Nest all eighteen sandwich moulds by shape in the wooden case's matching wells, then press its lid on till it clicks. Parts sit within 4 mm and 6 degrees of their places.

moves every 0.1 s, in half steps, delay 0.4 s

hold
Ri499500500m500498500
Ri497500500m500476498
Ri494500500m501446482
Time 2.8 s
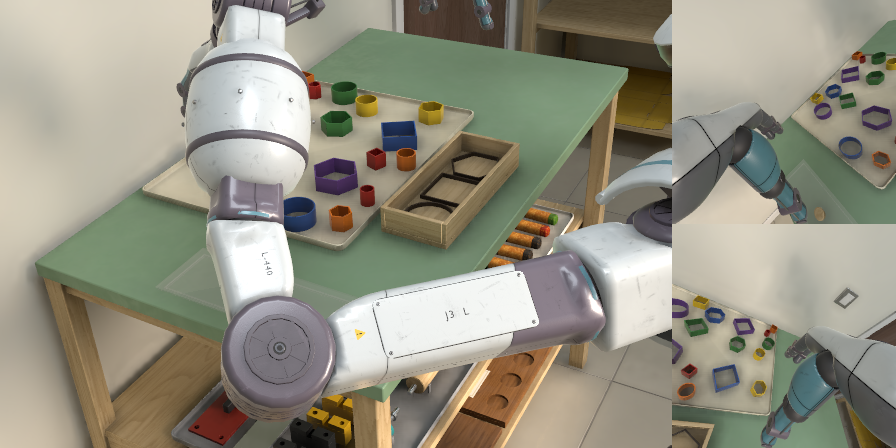C533 R549651651500600499433501574119t521486652i530630654m506630655e669645653 L456648543500600500567500426119t522514652i530370654m506370654e477659428

Ri493500499m502435454
Rm502454449
Rm502481465
hold
Rm500498492
Rm500500494
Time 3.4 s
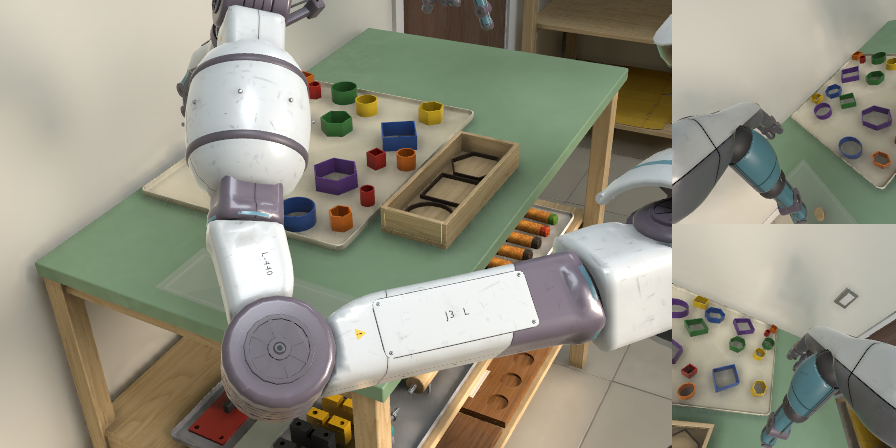C533 R549651651500600499433501574089t521486652i523627654m507564621e669645653 L456648543500600500567500426119t522514652i530370654m506370654e477659428

Rm500500496 B500499502
B500495507
B500490514
B500484522
B501480529
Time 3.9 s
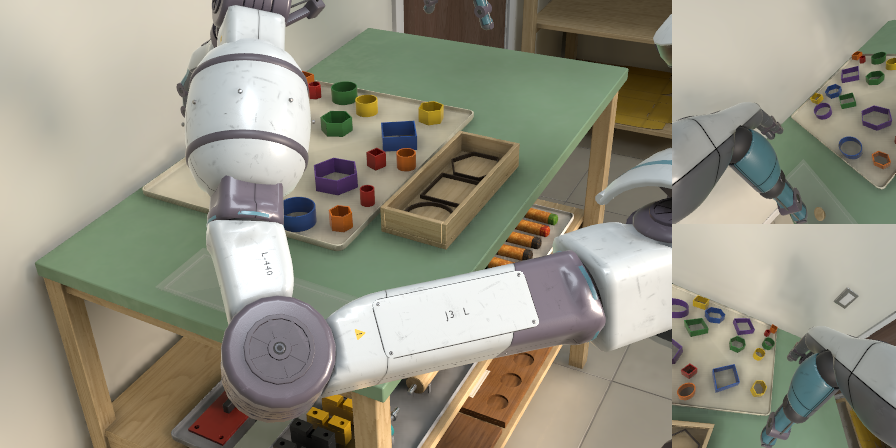C533 R549651651500600499433501574083t521486652i522626654m508554593e669645653 L456648543500600500567500426119t522514652i530370654m506370654e477659428

B501475536
B501471541
B501468546
B502465550
B502463554
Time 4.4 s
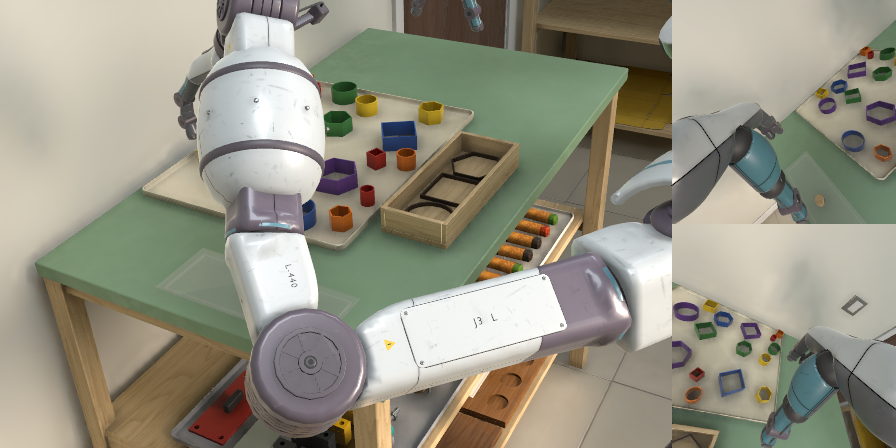C533 R542651649500600499428501569083t521486652i522626654m508554593e663645658 L457648534500600500572500431119t522514652i530370654m506370654e485659423

B502461557
B502461558
B502460557
B502461556
B502462555
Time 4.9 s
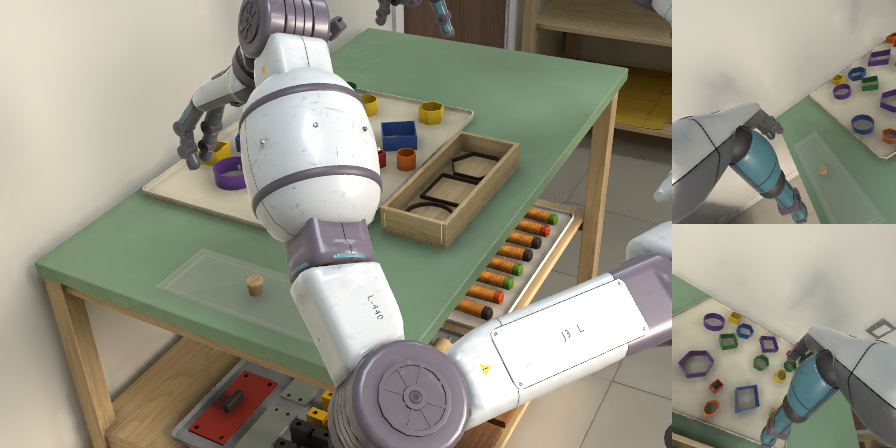C533 R526651641501600499417501556083t521486652i522626654m508554593e645645670 L463648513500600500583500444119t522514652i530370654m506370654e507659408

B502464553
B501466548
B501470543
B501474538
B501478533
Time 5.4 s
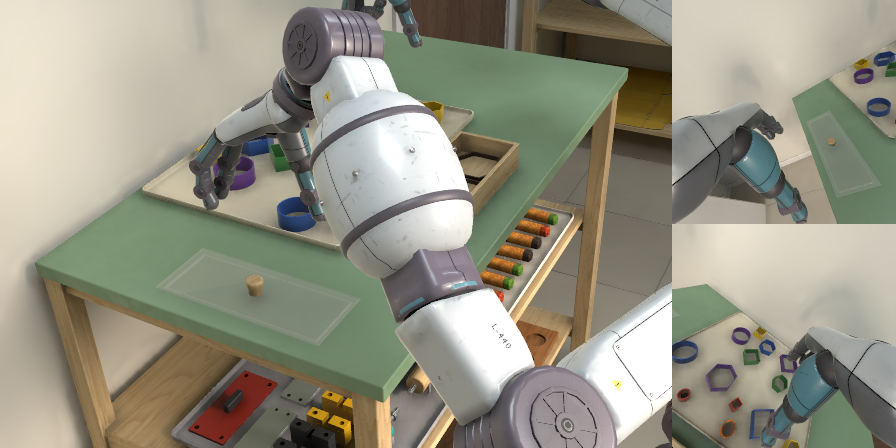C533 R510651628501600500408501538083t521486652i522626654m508554593e620645680 L473648490500600500592500462119t522514652i530370654m506370654e538659396

B501482526
B500487518
B500493510
hold
hold
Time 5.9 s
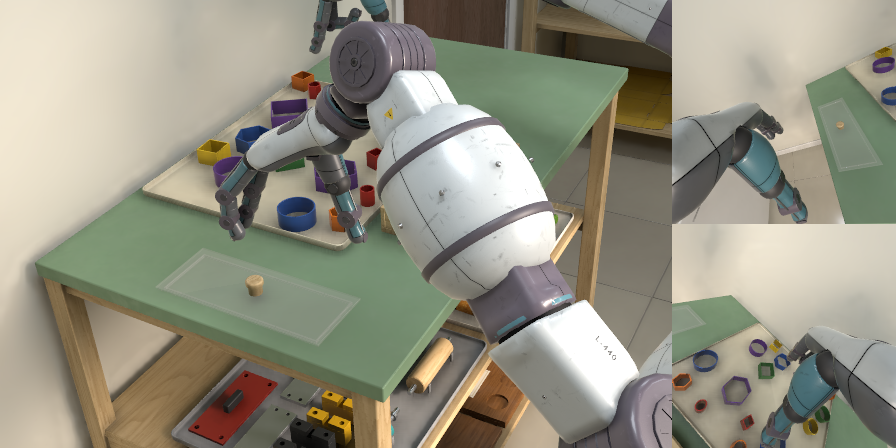C533 R500651617501600500403501525083t521486652i522626654m508554593e601645684 L483648475500600500597500475119t522514652i530370654m506370654e562659392

hold
hold
hold
Rt500501500i499499500 L521500492500496500500
Rt500504501i500495500 L546500480500492500500
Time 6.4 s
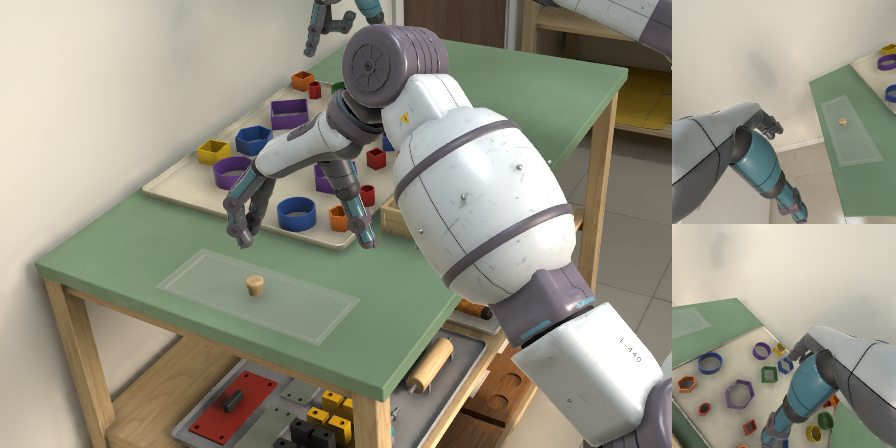C533 R499651615501600500403501523083t521486652i522626654m508554593e596645685 L485648473500600500597500477119t522514652i530370654m506370654e567659391

Rt500507501i500493500 L575500466500486500500
Rt500509501i500493499 L595498460500482500500
Rt500510501i500494499 L607498455500480500500
Rt500510500i500493499 L611500455500480498500
Rt500511500i500492500 L609500455500480498500
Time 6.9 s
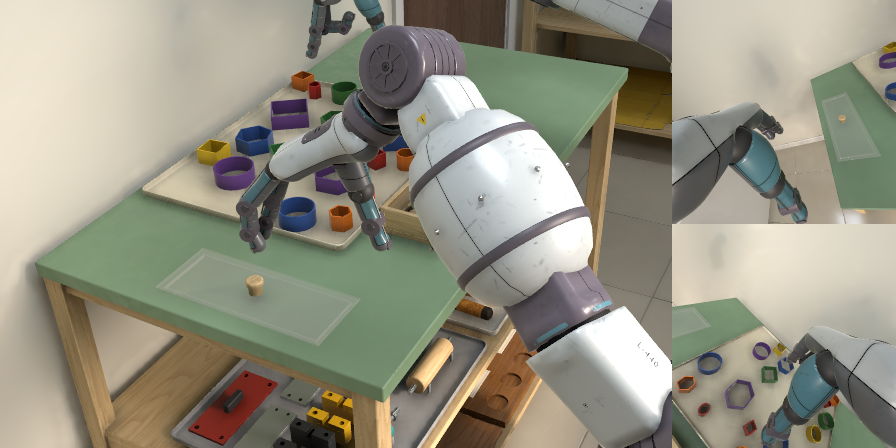C533 R498651615501600500403501523077t522489652i522619656m508554593e596645685 L490649470500600500598500481119t522514652i530370654m506370654e570659389

Rt500511500i500490500 L609500455500480498500
Rt500510500i500490500 L609498455500480498500
Rt500510500i500489500 L605498455500480498500
Rt500510500i500489500 L587498463500484498500
Rt500510500i501490500 L564500473502488498500
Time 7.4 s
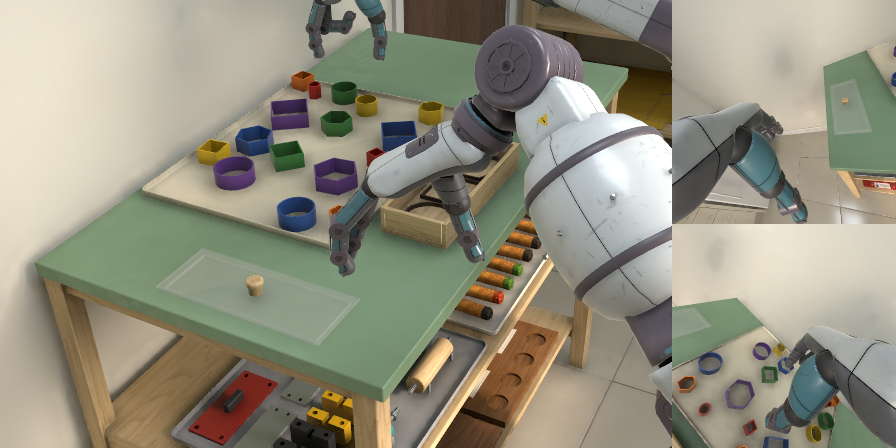C533 R499651615501600500403501523054t522506653i522607655m508554593e596645685 L517648459499600500600501498119t522514652i530370654m506370654e592656376

Rt500509500i500495500 L533500485e532498493
Rt500500499i500497500 Le504506500
Rt500509499i501487498m500500498 L498500500500500498500
Rt500501500i500499500m500500501
Rt500503500m500500501
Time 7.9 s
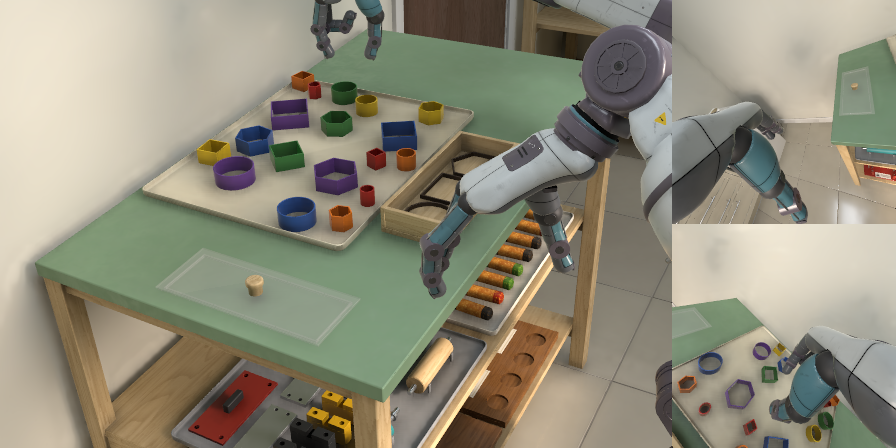C533 R499651615501600500403501523030t522521654i522590655m508554593e596645685 L539648450499600500599501512119t522514652i530370654m506370654e618650368

Rt499501501
Rt500501500
R500500498t500501500 L500498500
hold
hold
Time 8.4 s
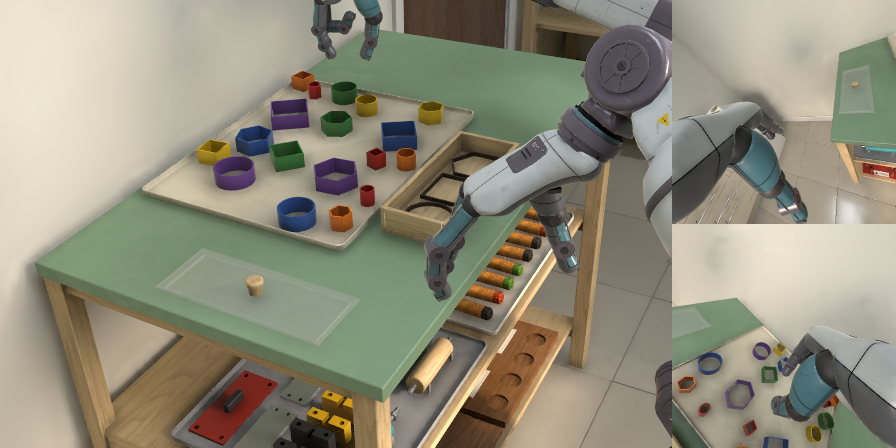C533 R499651615501600500403501523024t522526653i522587655m509554593e596645685 L539648450500600500599500513119t522514652i530370654m506370654e618651367

L500500498
hold
hold
hold
R502506502500494498500
R506514503502486496500e511500507
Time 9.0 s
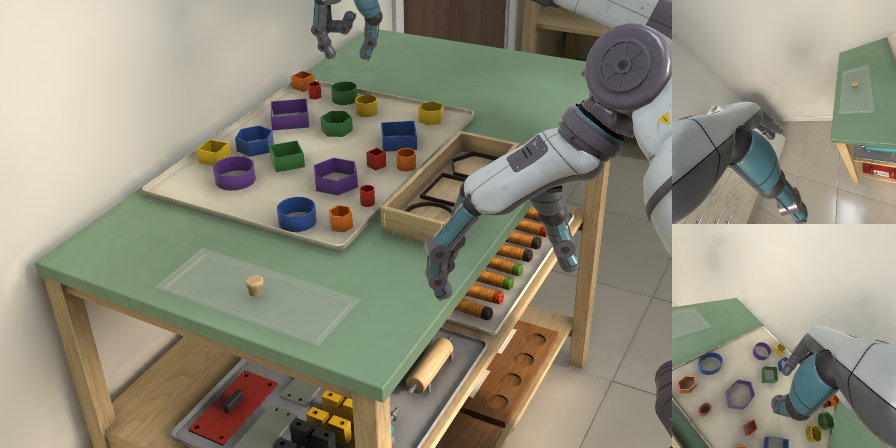C533 R499651615501600500403501523023t521528653i522588655m509554593e596645685 L539648450500600500599500513119t522514652i530370654m506370654e618651368

R510524505503476494500e517504513
R515532507503466492500e526504518 Le500500500
R517540509501458490500e532508521
R519542508499454492500e538508525
R523546510498450494500e545512528
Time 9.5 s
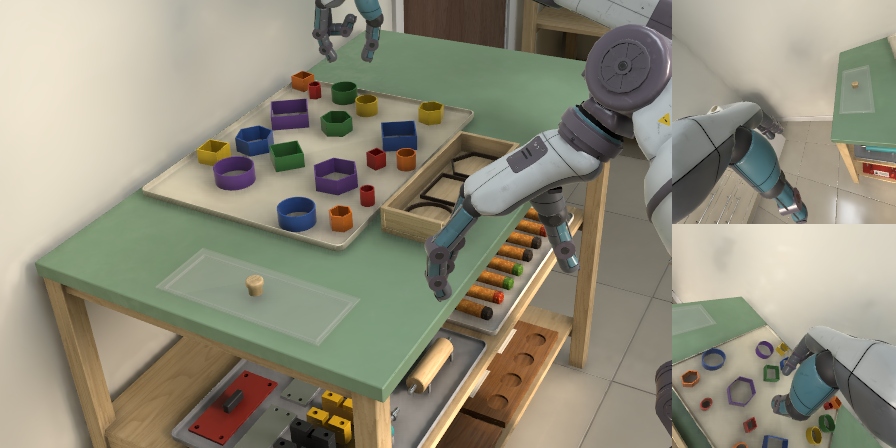C533 R500653615503600501401503516023t521528653i522588655m509554593e597646686 L539648449500600500599500513119t522514652i530370654m506370654e618651367

R523548510498448496500e542514527
R521540512496448500500e549510528
R521540512494452502500e544512524
R517532513492458505500e546510524
R515528511493464507500e538512519
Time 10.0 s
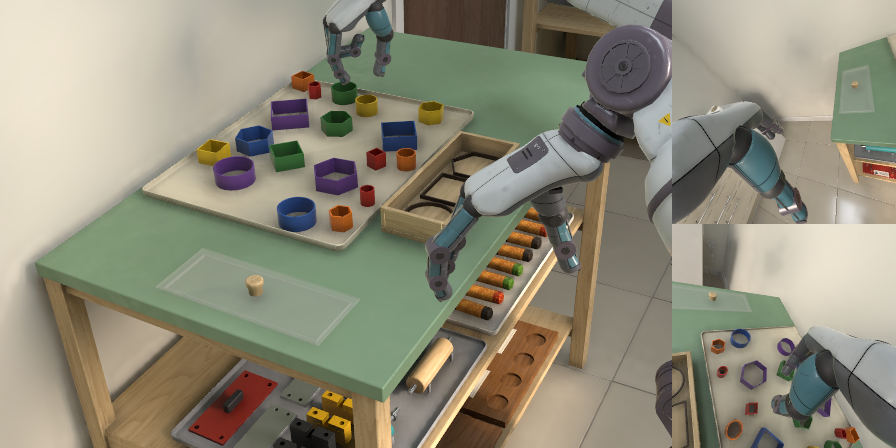C533 R505663617508600504403509478023t521528653i522588655m509554593e605647691 L539648449500600500599500513119t522514652i530370654m506370654e618651367

R511520509493472507500e531510515
R508516505495478506500e525508512
R504508504496488504500e519502508 L500500500
R502504502496494502500
hold
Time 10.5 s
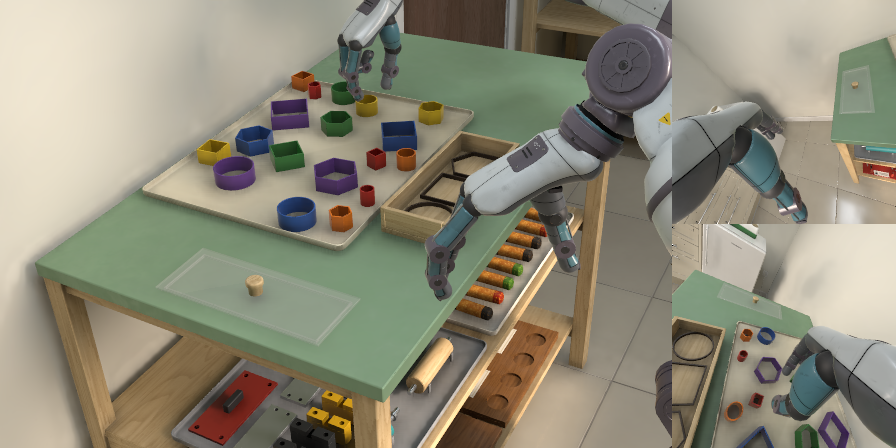C533 R509672620502600503418503443023t521528653i522588655m509554593e616650697 L539648450500600500599500513119t522514652i530370654m506370654e618651367

hold
hold
hold
R500522498
R498546498
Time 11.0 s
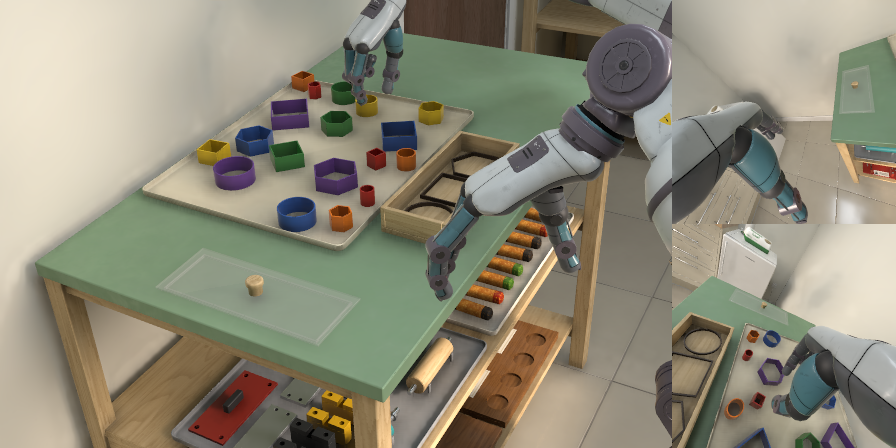C533 R510673621500600500423499437023t521528653i522588655m509554593e619651698 L539648450500600500599500513119t522514652i530370654m506370654e618651367

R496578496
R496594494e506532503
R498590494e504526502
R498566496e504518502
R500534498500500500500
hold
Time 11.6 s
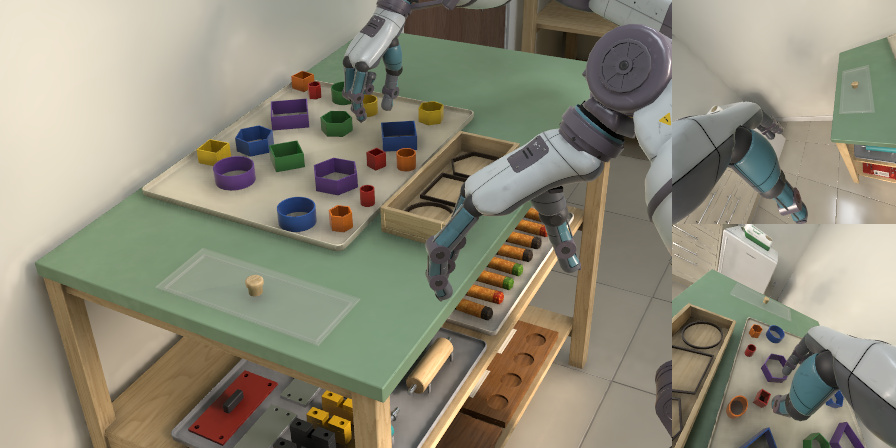C533 R509684620500600500423500437023t521528653i522588655m509554593e620654699 L539648450500600500599500513119t522514652i530370654m506370654e618651367

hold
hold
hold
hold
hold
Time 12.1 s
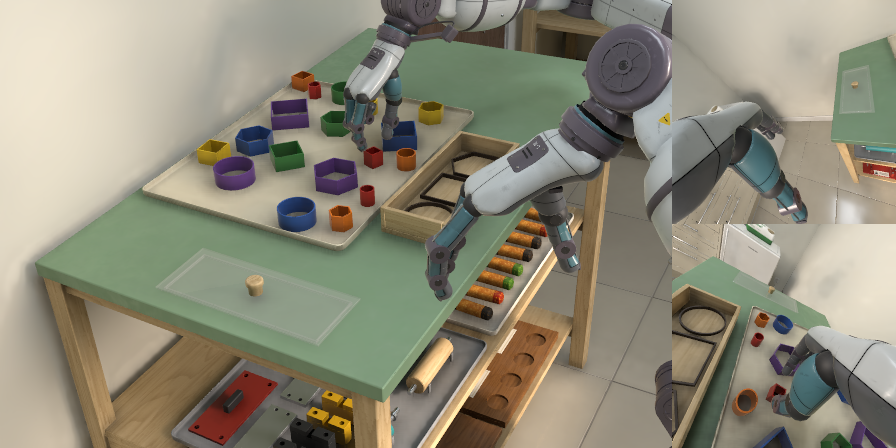C533 R509696619500600500423500437023t521528653i522588655m509554593e621659699 L539648450500600500599500513119t522514652i530370654m506370654e618652367

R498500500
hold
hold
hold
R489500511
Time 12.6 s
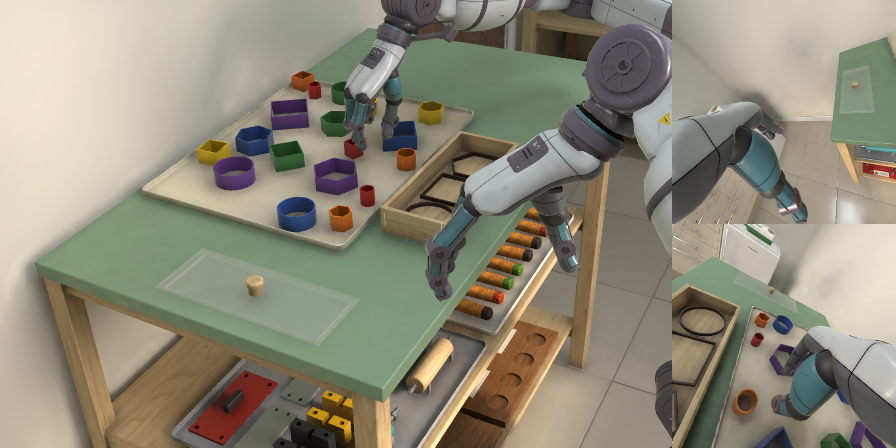C533 R509696619500600500423500437023t521528653i522588655m509554593e621659699 L539648450500600500599500513119t522514652i530370654m506370654e618651367

R476500526
R463500543
R456500552
R460500548
R469500537
R484500519
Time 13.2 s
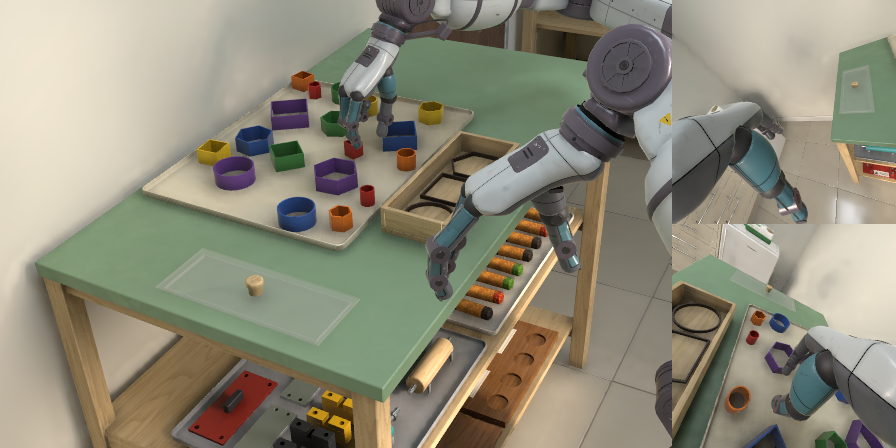C533 R506696623500600500423500437023t521528653i522588655m509554593e620659699 L539648449500600500599500513119t522514652i530370654m506370654e618651367

hold
hold
hold
R502518498500506500500e508498503
R504536498500512500500t500502500i500498500
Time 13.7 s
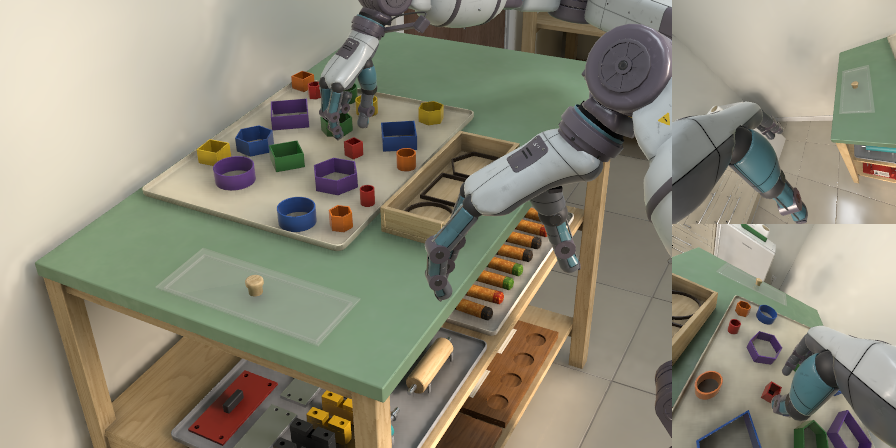C533 R498696632500600499423500437023t521528653i522588655m509554593e617660698 L539648450500600500599500513119t522514652i530370654m506370654e618652367

R504548498500510500500t500505500i501495500
R504544500i501495500
R500528502t500504500i501495500
Rt500504500i500495500
R500500500t500504500i500495500
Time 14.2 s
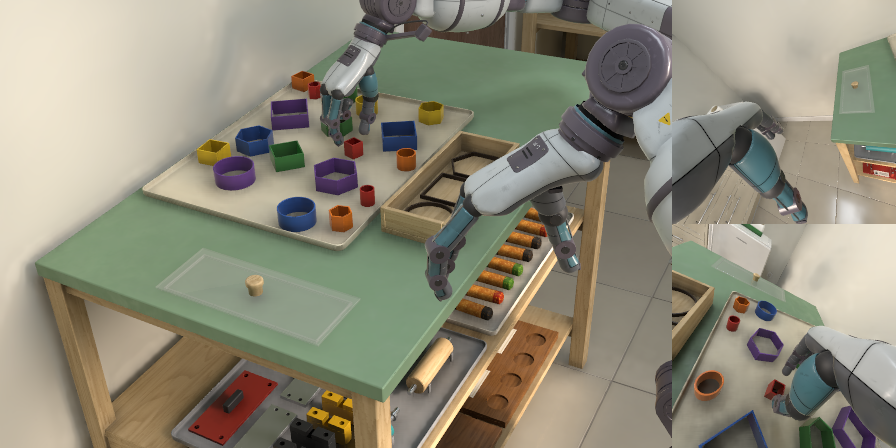C533 R499700631500600500419500441022t521529653i522587655m509554593e618660698 L539648450500600500599500513119t522514652i530370654m506370654e618651367

Rt500504500i500495500
Rt500504500i501495500
Rt500502499i500497499m500500499
Rt500506498i501494498m500500497
R500496500t500509497i501491497m500499496
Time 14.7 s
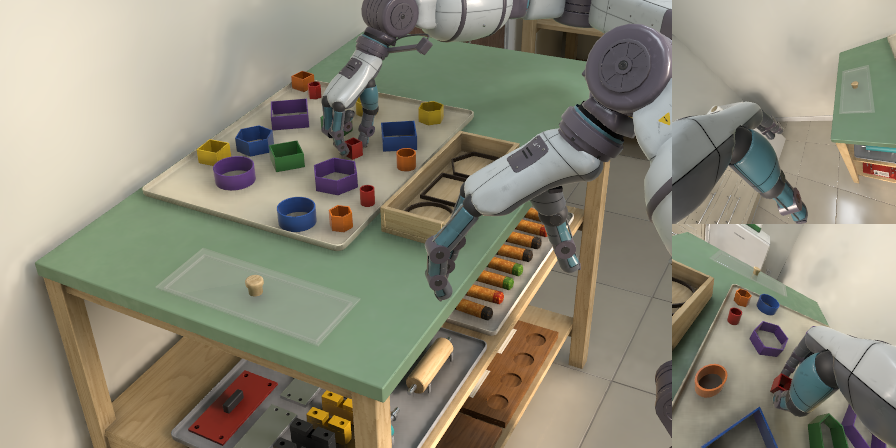C533 R499705631500600500419500441011t522535653i523580655m509554593e619663698 L539648450500600500599500513119t522514652i530370654m506370654e618651367

R500480500m500500496
R502460498t501509498m500500496
R509436491500496500500m500500496e496474498
R520424480500490500500m500500496e496468498
R541436458500486500500e504474502
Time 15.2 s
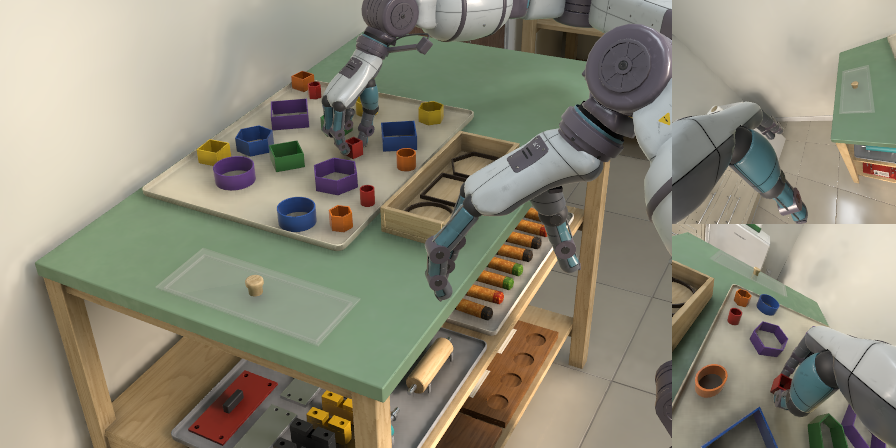C533 R499705632500600500419500441009t521536653i523578655m509554590e619662698 L539648450500600500599500513119t522514652i530370654m506370654e618651367

R559464439500482500500m500500496e508488503
R570486428500480500500e512496505
R574496426500480500500m500500496e512502505
R576500423500480498500e508502503
R574502424500480498500m500501498e508498503
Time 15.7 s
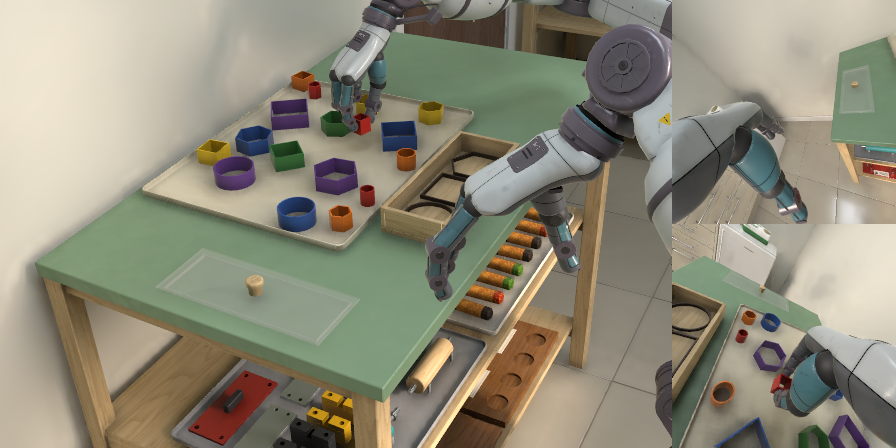C533 R504690626500600500424500436009t521536653i523578655m509554584e619657699 L539648449500600500599500513119t522514652i530370654m506370654e618651367

R574504424500480498500e504498502
R574508424498480498500e500502500
R572514426498480498500e498506500 Le498502500
R566518430498482498500e496506498
R555516443
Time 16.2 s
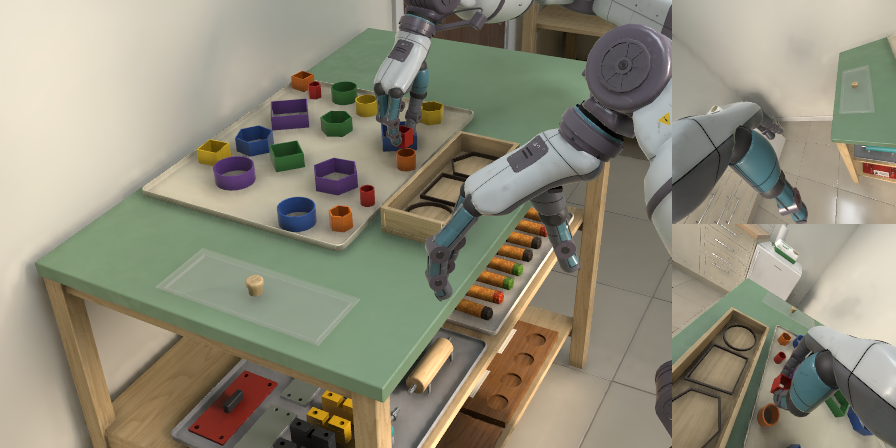C533 R523688607499600501436500423009t521536653i523578655m509555579e622657700 L539648450500600500599500513119t522514652i530370654m506370654e618651367

R543516458500496498500
R522508478
hold
hold
hold
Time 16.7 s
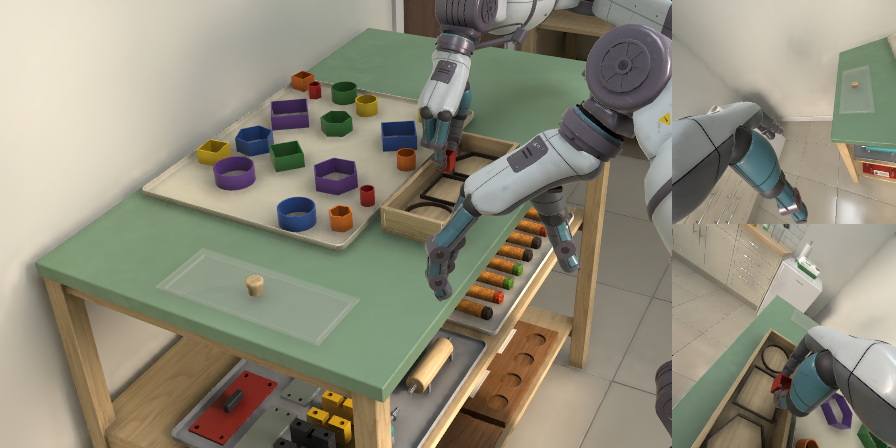C533 R540692590500600500446500416010t521536653i523578655m509555579e622657700 L539648450500600500599500513119t522514652i530370654m506370654e618651367

hold
R500502502498502500500
R502504506496504498500
R503508508496504498500
R502510506
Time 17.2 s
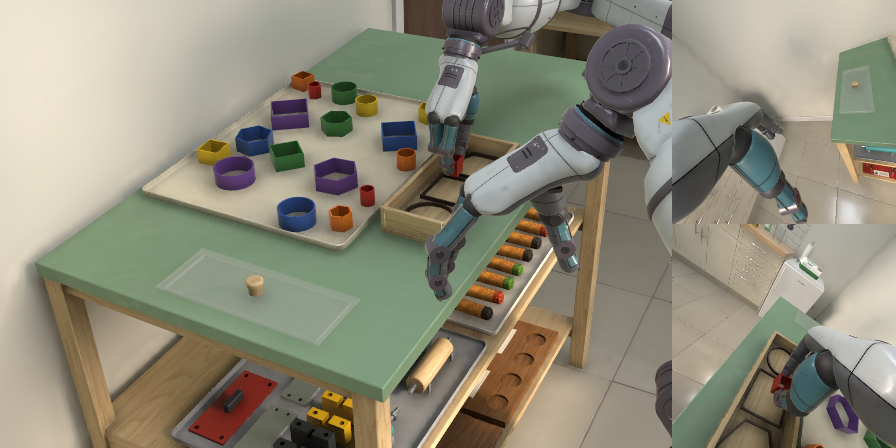C533 R541692588500600500447500415010t521536653i523578655m509555579e622657699 L539648450500600500599500513119t522514652i530370654m506370654e618651367

R500512502
R500512500
R500512498
R500512500
R500512500
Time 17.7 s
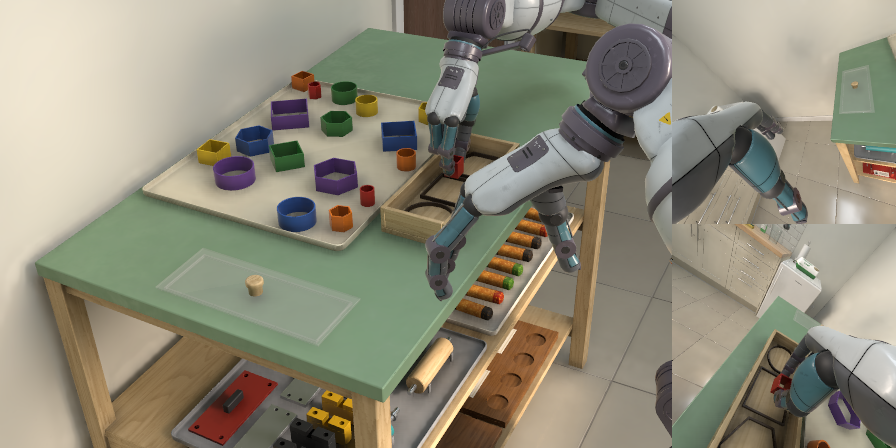C533 R542694589501600498445499417010t521536653i523578655m509555579e624658700 L539648450500600500599500513119t522514652i530370654m506370654e618651367

R500512500
R500510498t502509498m500501499
R500510500
R500512500
R500512500
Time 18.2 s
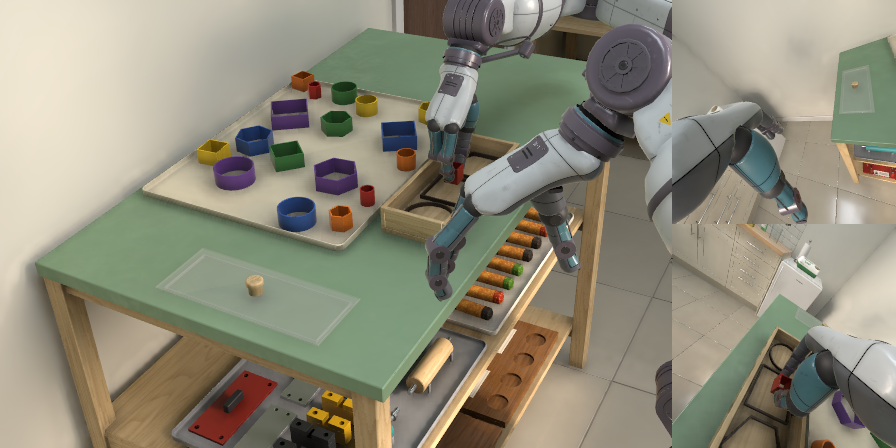C533 R542697589501600498445499417010t521536653i523578655m509555579e624660700 L539648450500600500599500513119t522514652i530370654m506370654e618651367

R500512500
R500512500
R500512500
R500510500
R500508500e502496502
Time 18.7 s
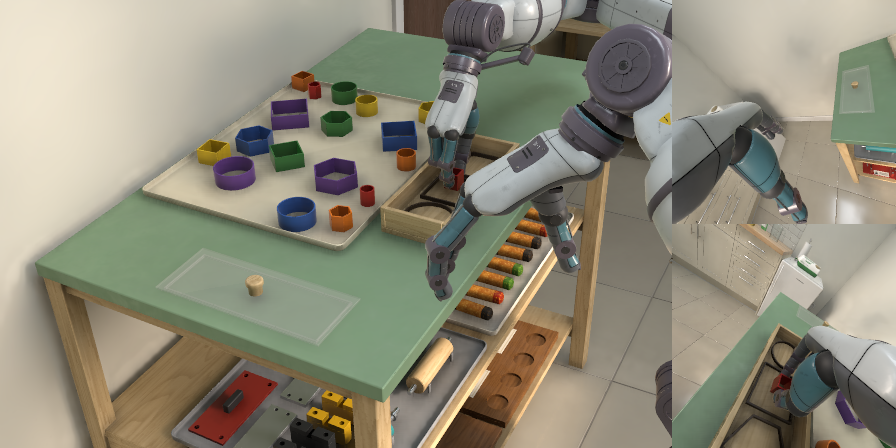C533 R542700589501600498445499417010t522536653i523578655m509556578e624661700 L539648450500600500599500513119t522514652i530370654m506370654e618651367

R500506500
hold
hold
hold
R502498500t501505499i501495499
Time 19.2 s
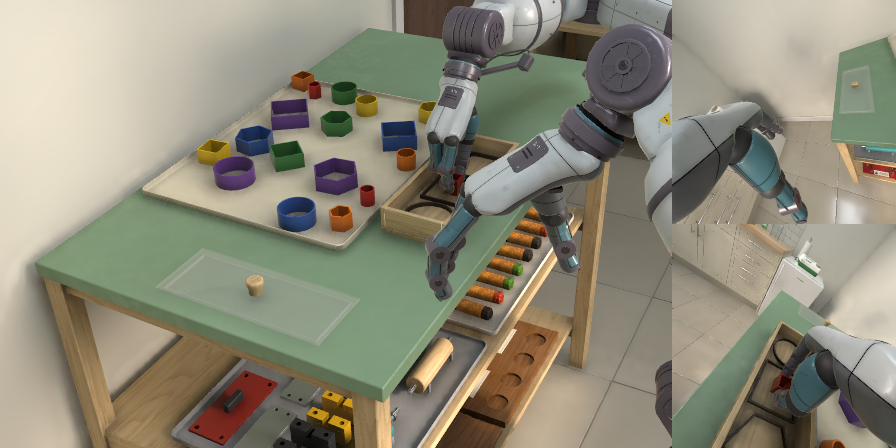C533 R542703589501600498445499417010t522536653i523578655m509556578e625662701 L539648450500600500599500513119t522514652i530370654m506370654e618651367

Rt500501500i500499500
R500498500t500499500i500501500
hold
Rt500499500i500501500
Rt500499500
R500496500t500496500i499504500
R500490500
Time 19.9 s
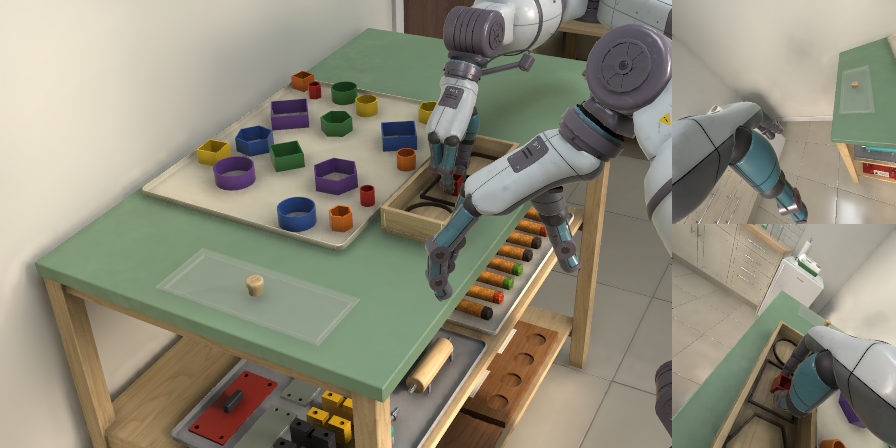C533 R542703589501600498445499417012t522535653i523579655m509556578e625661701 L539648450500600500599500513119t522514652i530370654m506370654e618651367

R500470500i499504500m500499504
R498450502500502500500t500501500i500501500m500498509
R490434519500508500500t500498500i500504500m500498509
R479432540500516500500t500494500i499507499m500498506
R465452565500528500500t500493500m500499504e527474508
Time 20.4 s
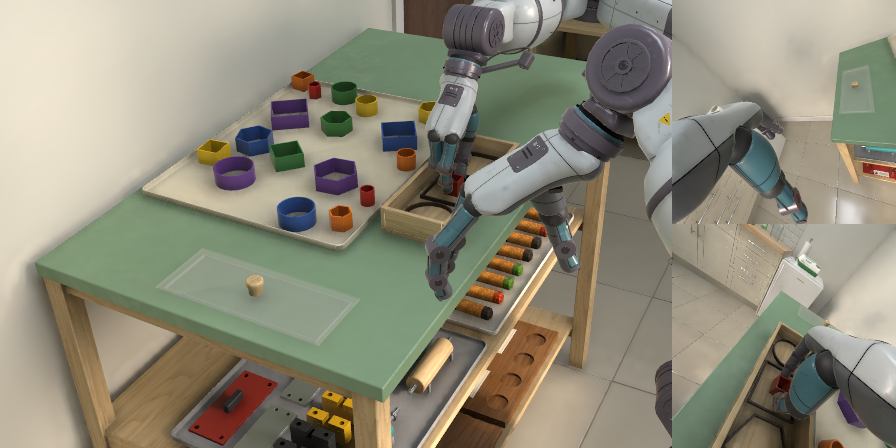C533 R542701589501600498445499417018t522531653i523583655m509556578e625661701 L539648450500600500599500513119t522514652i530370654m506370654e618651367

R457478582500536500500i499504500m500500503
R452496592502540498500m500502504
R450504593502540500500
R450506593502540500500m500501502
R449506591500540502500e525496506
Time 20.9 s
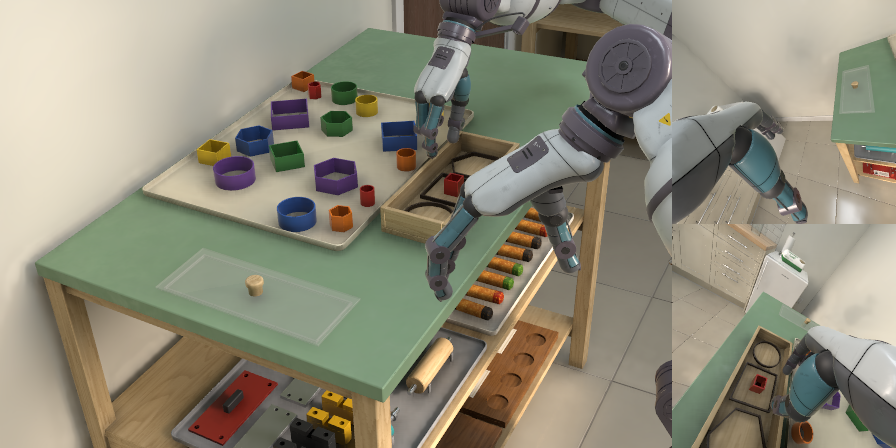C533 R537687599500600498434499425026t522525653i522591654m509553589e627656701 L539648449500600500599500513119t522514652i530370654m506370654e618651367

R451504590502540502500
R452504592502540502500
R450506593502540500500
R450508593502540500500
R449508591502540502500
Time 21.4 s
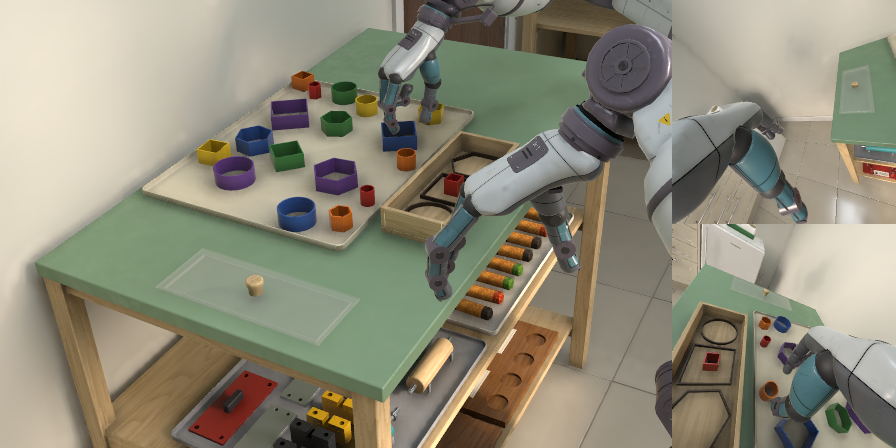C533 R524688622501600498412500453028t522524653i522592655m509554593e635656704 L539648450500600500599500513119t522514652i530370654m506370654e618651367

R449506591502542502500e496494498
R449504591502542502500
R449504591502540502500
R451510590504540500500
R449506591504540500500
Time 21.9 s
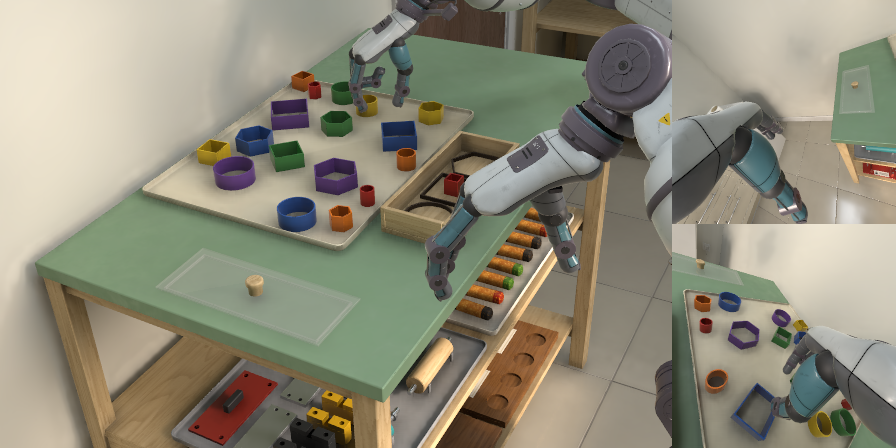C533 R511689645501600498401500486028t522524653i522592655m509554593e636656704 L539648450500600500599500513119t522514652i530370654m506370654e618651367

R449506591502540502500e473492492
R449506591502540502500
R449504591504540502500
R449506591504542500500
R449508591502542500500
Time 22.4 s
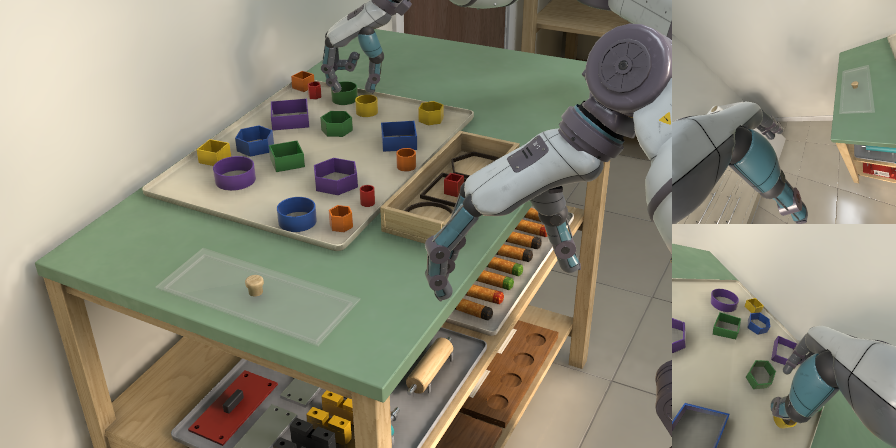C533 R499691668501600498402501521028t522524653i522592655m509554593e632656703 L539648450500600500599500513119t522514652i530370654m506370654e619651367

R449512591502540500500
R447514591504532502500e452496480
R449518589504522502500
R456516576504512502500
R467512559
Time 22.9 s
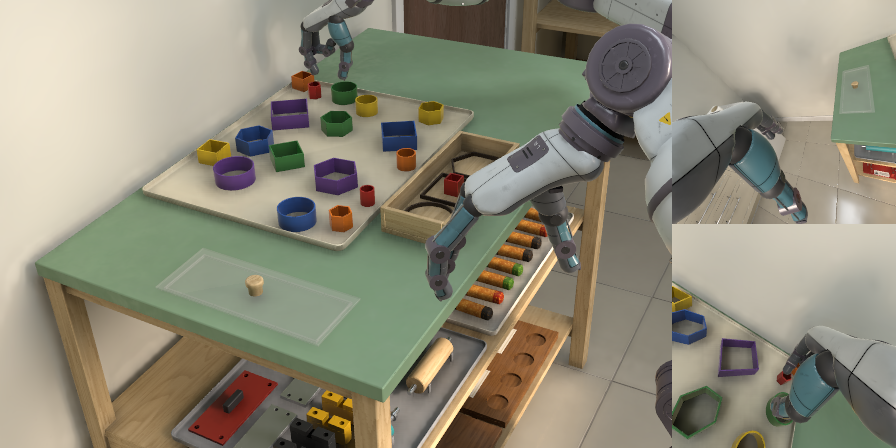C533 R486692691501600498416502554028t522524653i522592655m509554593e622655700 L539648450500600500599500513119t522514652i530370654m506370654e618651367

R481508532
R493504513
hold
hold
hold
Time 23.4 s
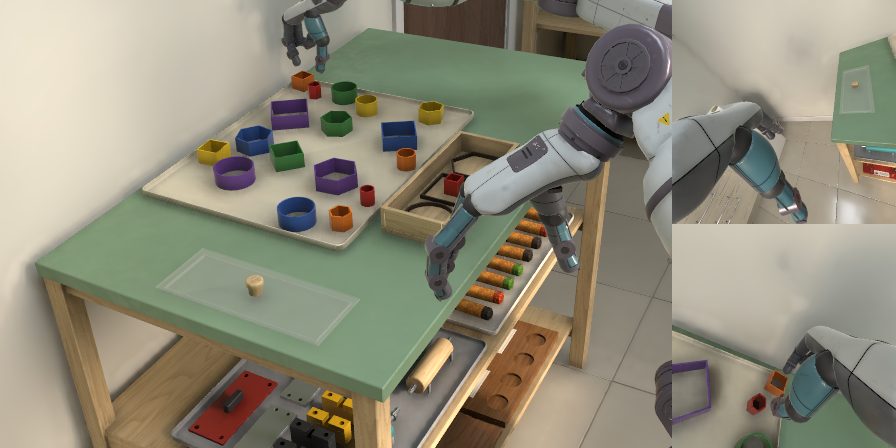C533 R476695710501600499424501565028t522524653i522592655m509554593e611655695 L539648450500600500599500513119t522514652i530370654m506370654e618652368

hold
R495506508500502500500
R489512515500504500500
R489522513
R495530506500502500500
R500532502500502500500
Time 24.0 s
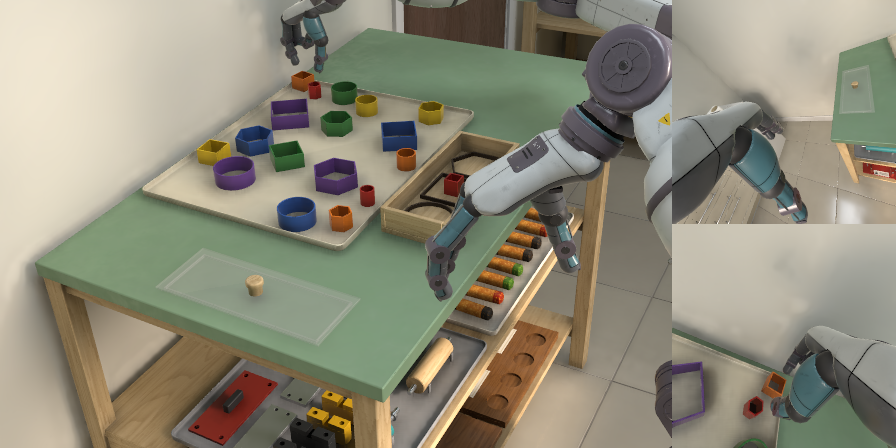C533 R475696711500600500424500565028t522524653i522592655m509554593e611655695 L539648450500600500599500513119t522514652i530370654m506370654e618652367

R500528500t500501500i500498500
R498518500t500505500i501495500
R498510502i501495500e502494500
Rt500504500i501495500e500494500
Rt499503500i500495500
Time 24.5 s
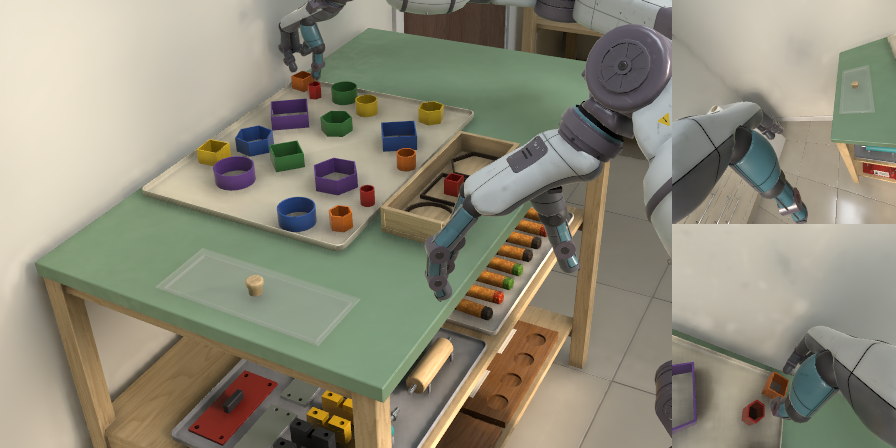C533 R474701713500600500426500567028t522524653i522592655m509554593e609658694 L539648450500600500599500513119t522514652i530370654m506370654e618652368

Rt499503500i500495500
Rt500503500i500495500
Rt500501500i500498500
Rt501505499i501495499m500500498
Rt501509498i501492497m500499496
